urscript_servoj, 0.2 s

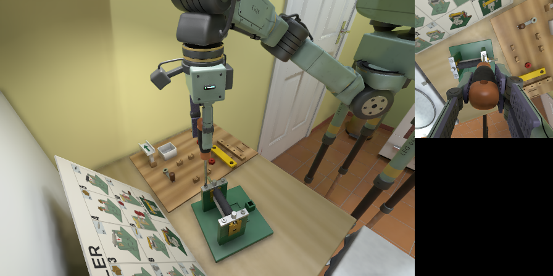R joints 22 121 -88 57 -65 107 43, 808 105 286, 0 0 -100, -7 -100 0, 31. Torso joints 586. Base. Camera 895 415 532, -22 -75 -62, -96 29 -1
servoj([0.3916, 2.1036, -1.5299, 0.9997, -1.1298, 1.8756, 0.7557])
rq_move(189)
set_torso([0.586])
set_base([0.000, 0.000, 0.0000])

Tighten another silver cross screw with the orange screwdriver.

servoj([0.3880, 2.1302, -1.5847, 0.9945, -1.0847, 1.8511, 1.2434])
rq_move(255)
set_base([0.000, 0.000, 0.0001])
